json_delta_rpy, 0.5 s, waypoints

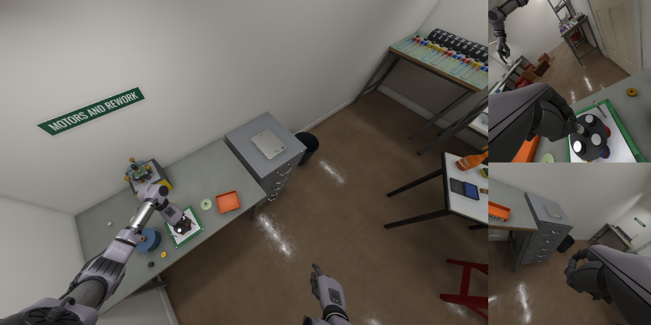R 231 -250 246, 0 0 -100, 100 0 0, 0, tips 32 78 94, 26 110 121, 5 41 64, -11 37 59, -27 36 54. L 282 396 116, 0 0 -100, 40 92 0, 0, tips 15 -43 124, 21 -56 125, 5 -52 124, -12 -41 57, -27 -39 53. Base. Camera 223 21 1019, 47 15 -87, 31 -95 0

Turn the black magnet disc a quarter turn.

{"right": {"position": {"x": 0.0, "y": 0.1, "z": 0.0}, "thumb": {"thumb_x": 0.0, "thumb_y": -0.1, "thumb_z": 0.0}, "index": {"index_x": 0.1, "index_y": -0.1, "index_z": -0.3}, "middle": {"middle_x": 0.0, "middle_y": -0.5, "middle_z": 0.4}, "ring": {"ring_x": 0.1, "ring_y": 0.5, "ring_z": -0.3}, "little": {"little_x": 0.3, "little_y": 0.1, "little_z": -0.1}}, "left": {"position": {"x": -1.5, "y": 0.1, "z": -0.3}, "rotation": {"roll": -0.2, "pitch": 0.1, "yaw": 36.3}, "thumb": {"thumb_x": 1.2, "thumb_y": -11.3, "thumb_z": -4.6}, "index": {"index_x": -1.0, "index_y": 9.0, "index_z": -3.0}, "middle": {"middle_x": 0.0, "middle_y": 2.7, "middle_z": -0.9}, "ring": {"ring_x": 0.0, "ring_y": -1.3, "ring_z": -1.2}, "little": {"little_x": -0.2, "little_y": -1.8, "little_z": -1.6}}}
